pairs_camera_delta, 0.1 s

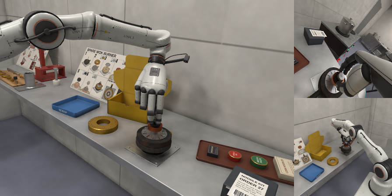R 33 68 788, -6 93 36, -17 35 -92, 37, tips 21 37 176, 34 95 178, 9 95 177, -14 57 94, -30 55 84. Camera 1285, 7 -93 -36

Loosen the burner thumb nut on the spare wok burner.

position x=+0 y=+0 z=+0 rotation rx=+0.0 ry=-0.1 rz=+0.0 grip=+1 thumb thumb_x=+0 thumb_y=+0 thumb_z=+0 index index_x=+0 index_y=+0 index_z=+0 ring ring_x=+0 ring_y=+0 ring_z=+0 little little_x=+1 little_y=+0 little_z=+0
